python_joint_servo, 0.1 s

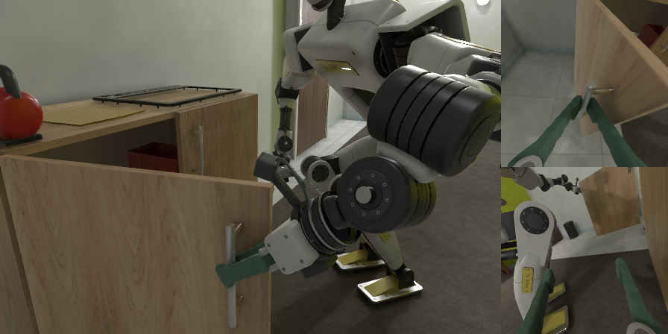R joints 31 66 -65 93 6 54 -154, 275 -276 314, 25 96 -15, 93 -28 -22, 124. L joints 112 69 -53 49 -78 32 -160, 724 620 584, 49 -59 -64, -77 -64 0, 11. Torso joints 21. Camera 823 1046 882, -27 -91 -32, -96 28 0
right.servo_j([0.550, 1.152, -1.127, 1.622, 0.104, 0.948, -2.692])
right.gripper.move(0.124)
left.servo_j([1.956, 1.199, -0.920, 0.849, -1.367, 0.566, -2.801])
left.gripper.move(0.011)
torso.move(0.021)

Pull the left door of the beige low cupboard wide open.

right.servo_j([0.550, 1.151, -1.127, 1.621, 0.104, 0.949, -2.692])
left.servo_j([2.127, 1.109, -1.122, 0.618, -1.424, 0.626, -2.928])
left.gripper.move(0.000)
